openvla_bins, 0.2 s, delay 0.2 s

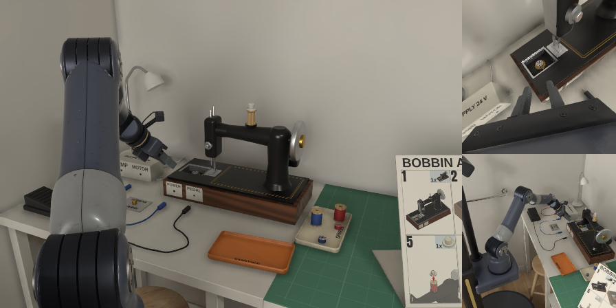R -191 25 1185, 49 53 69, 69 26 -68, 34. Base. Camera 561, 0 -93 -36

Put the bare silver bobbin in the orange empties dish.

145 124 138 127 126 127 78 128 128 128
